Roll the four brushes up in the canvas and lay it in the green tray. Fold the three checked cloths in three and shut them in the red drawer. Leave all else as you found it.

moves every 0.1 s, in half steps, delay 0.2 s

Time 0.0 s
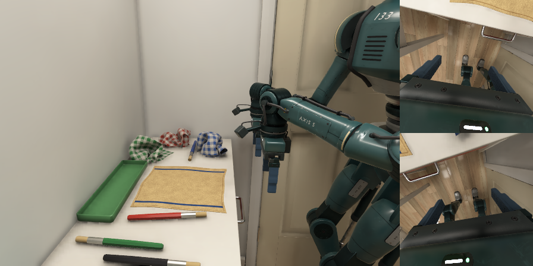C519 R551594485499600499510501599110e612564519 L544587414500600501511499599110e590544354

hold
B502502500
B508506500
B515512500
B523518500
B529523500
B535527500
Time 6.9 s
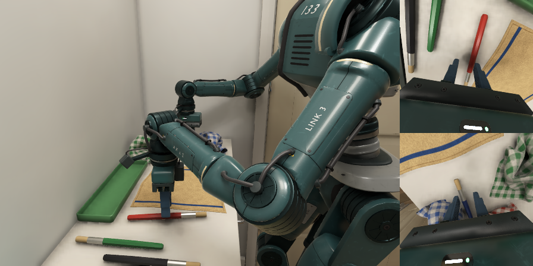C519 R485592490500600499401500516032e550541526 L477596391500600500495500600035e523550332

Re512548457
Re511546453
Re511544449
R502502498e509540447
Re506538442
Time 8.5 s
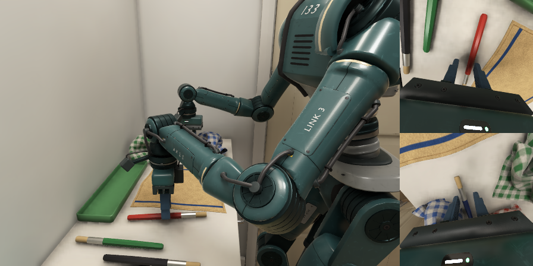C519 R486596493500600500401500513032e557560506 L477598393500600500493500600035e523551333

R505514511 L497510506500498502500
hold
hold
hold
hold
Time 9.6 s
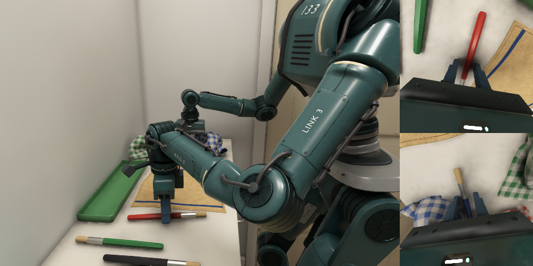C519 R488601497500600500400500509032e561560508 L477603395499600500491500600035e524552336

L502504500
L500506500
L500506498
L500500500
hold
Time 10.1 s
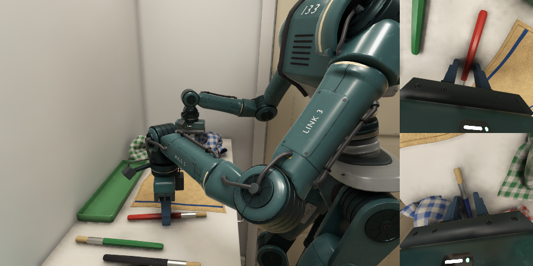C519 R488601497500600500400500509032e561560508 L477604395499600500491500600035e524553336

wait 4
R502508500500500500496 L500498500500500498496
R504514498 L500496500500502498500
R502512498500500500496 L500496500500502500496
R500504500 L500498500500500500496
R500500500500500500496 L500500500500500500496
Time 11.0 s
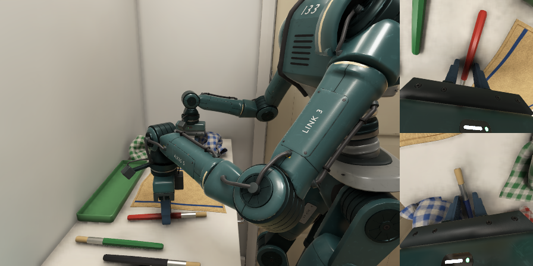C519 R488603496500600500400500509025e561560508 L477603395500600500491500600029e524553336

L500500500500500500496
R500500500500500500496 L500500500500500500496
L500500500500500500496
R500500500500500500496 L500500500500500500496
L500500500500500500496
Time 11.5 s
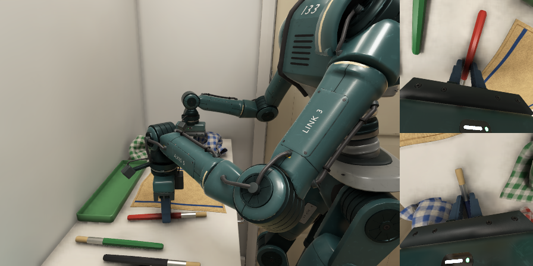C519 R488603496500600500400500509016e561560508 L477603395500600500491500600019e524553336

R500500500500500500496 L500500500500500500496
L500500500500500500496
R500500502500500500496
L500500500500500500496
R500500500500500500505
L500500500500500500505
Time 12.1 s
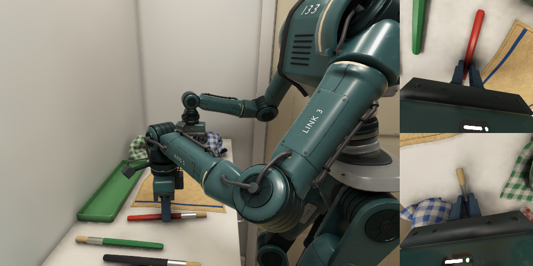C519 R488603496500600500400500509014e561560508 L477603395500600500491500600014e524553336

R498494496 L500494500
R497486490 L500486498
R494476479 L498476496
R491470469500500498500 L499468494500504500500
R490472461 L497470492500512500500
R488480455 L497478490500524500500
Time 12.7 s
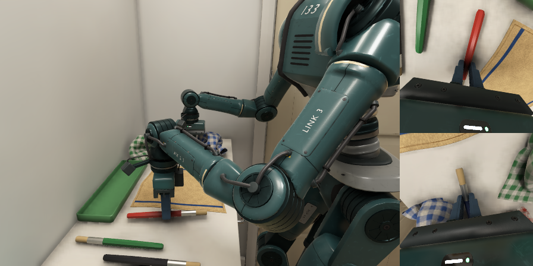C519 R488600494500600500400500509014e560560507 L477600394500600500491500600014e524552335

R489488451 L497488490500530500500
R489492449 L497492490500530500500
R489496451 L497494490500530498500
R489496451 L497496490500532500500
R489496449 L497496488500532500500
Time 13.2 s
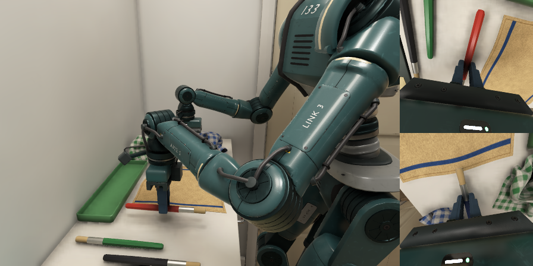C519 R485596481501600500400501509014e554560501 L476595392500600500513500599014e522549332

R489498449 L497496490500530500500
R489496451 L495496489500530500500
R491496451 L495496489500532500500
R489496451 L497496490500532498500
R489496449e484500462 L497496490500530500500
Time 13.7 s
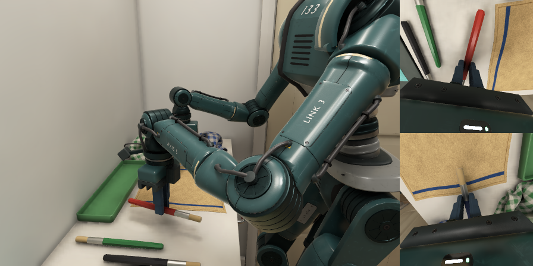C519 R482595468501600500400501509014e548561493 L475594389500600500542500591014e520546328

R489496449e484500460 L495496489500530500500
R489496451 L497496490500530500500
R488498453 L497496490500532500500
R490498455500500502500 L497496490500532500500
R492500457 L497496490500530500500
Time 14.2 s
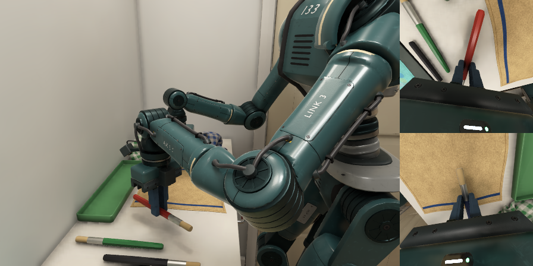C519 R479594454501600500400501509014e543560483 L474593386500600500567500574014e519543325

R492502461 L497498490500530500500
R491504465 L499500490500530498500
R493504467 L499500492500532498500
R495504469 L497498492500532500500
R493504469 L497498492500530500500
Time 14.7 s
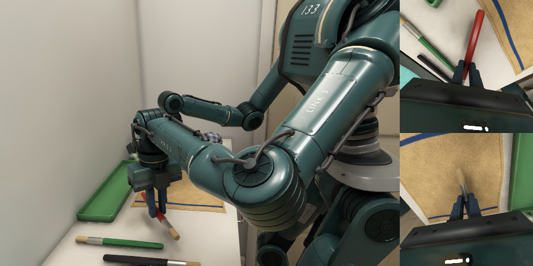C519 R476594442500600500400500509014e539559476 L473592383500600500586500551014e519540322

R493504467 L499500492500530500500
R493506469 L499502492500530500500
R495508471 L497500492500532500500
R496512476 L497498492500532500500
R496518482 L499500494500530500500
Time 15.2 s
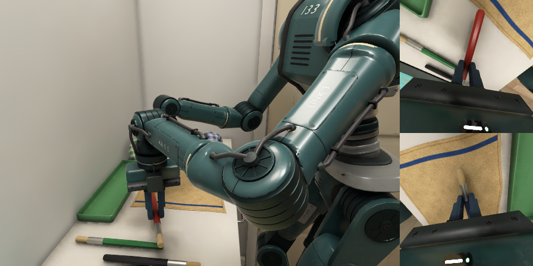C519 R474596433500600500400500509014e537557470 L473592381500600500597500523014e518538320

R497524488 L500500498500528500500
R499524494 L500500498500522500500
R500520498 L500500500500516500500
R500512500 L500500500500510500500
R500506500
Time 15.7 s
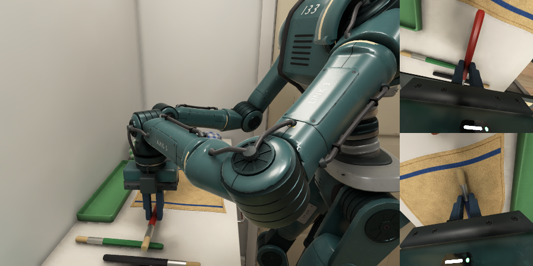C519 R473601429500600500400500509014e537557467 L472592379500600500600500495014e518536318

hold
hold
hold
R500500500500500500516
hold
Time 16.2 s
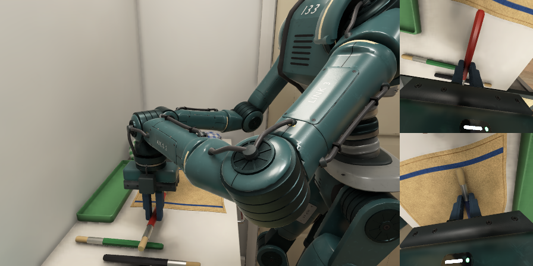C519 R473603429500600500400500509014e537557467 L472592379500600500600500491014e518535318

hold
hold
hold
hold
R500488502
R499474506 L500500504
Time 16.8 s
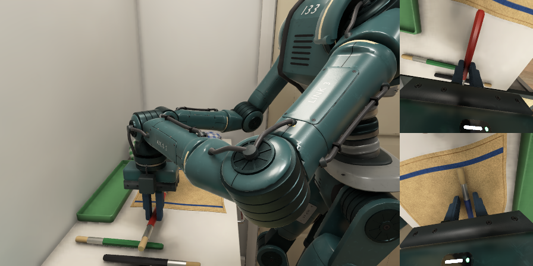C519 R473603429500600500400500509030e537557467 L472592379500600500600500491014e518535318

R498464516502500500500 L501500510
R498460524502504500500 L502498516500502500500
R499466534500516500500 L503498528
R500476544500526498500 L504500541
R499486550500530498500 L505500551
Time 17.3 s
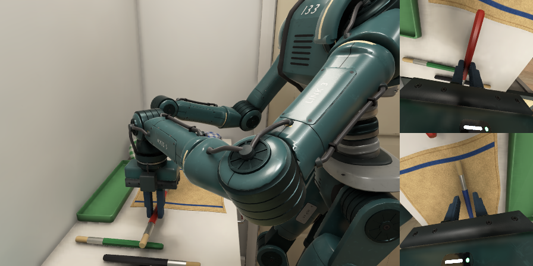C519 R473594433500600500401500512030e536557469 L473592382500600500600500490014e517536320

R497490552500532500500 L505500553
R499492554500532500500 L507500555
R499492554502532500500 L507500557
R499492554502532500500 L507500557
R499492552500530500500 L505500555
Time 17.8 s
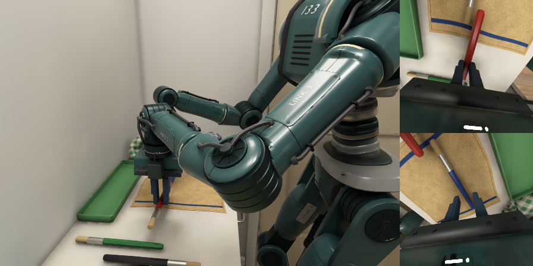C519 R473591447500600500409500540030e538558474 L474592396500600500600500490014e513539329

R497492552500530500500 L505500553
R497492550500532500500e505502507 L507502553
R498492546500532500500 L507502553
R498494542500532500500 L505502551
R498496540502530500500 L504502547
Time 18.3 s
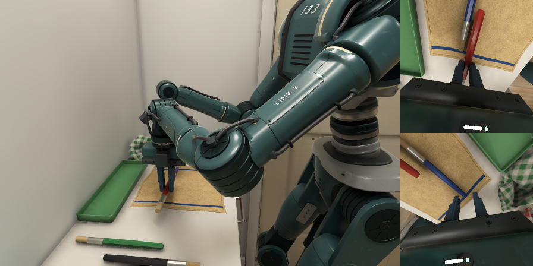C519 R472588462500600500425500566030e540559479 L476592411500600500600500490014e509541342

R498496538502530500500 L506502547
R497496536500532500500e499498514 L506502547
R497496536500532500500e498496522 L506504547e492494539
R497496536500530500500e498496522 L504504545
R497496536500532500500e498496520 L506504545
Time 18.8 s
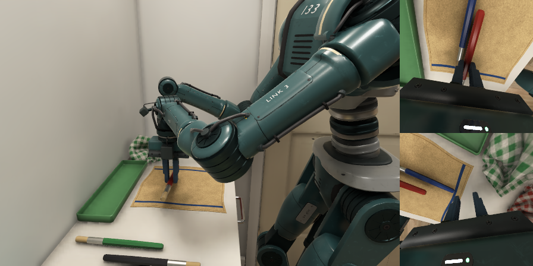C519 R471587472500600500448500586030e540559481 L477593425500600500600500490014e508541354

R497496532500532500500e498496518 L506504541
R497496530500530500500e499496514 L503506536
R496496524500530500500e497498506 L502510526
R496498516502532500500e496498500 L502514516
R495498510502530500500 L501518506
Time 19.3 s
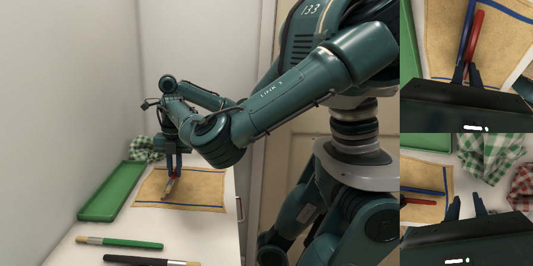C519 R470586481500600500476500597030e540558486 L479594436500600500600500490014e507540365

R495500506500526500500 L500518502
R498500504500520500500 L500516500
R500500502500514500500 L502510500
hold
L500502500
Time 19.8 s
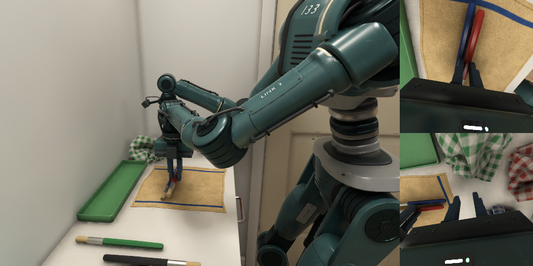C519 R469585484500600500500500600030e539558485 L479599437500600500600500490014e508541367

hold
hold
L500500500500500500518
hold
hold
hold
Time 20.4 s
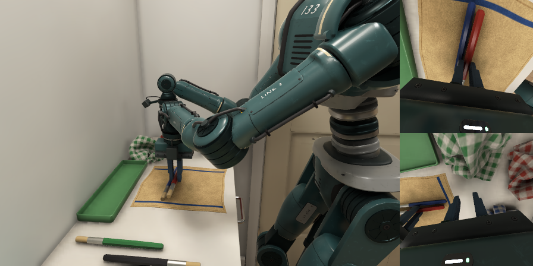C519 R469585484500600500502500600030e539558485 L479599437500600500600500490014e508542367

hold
hold
hold
L499490494
L495480485500498500500
